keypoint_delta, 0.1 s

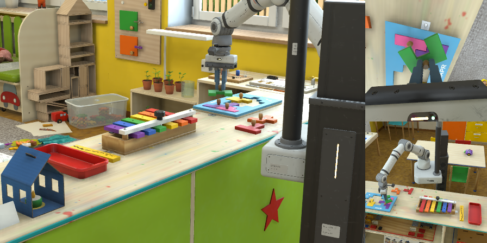R 149 467 2234, 0 100 -1, -93 1 37, 13. Base. Camera 562, 0 26 97, 100 -2 0

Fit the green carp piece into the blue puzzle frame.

R547503541482501499515500502 B500500500
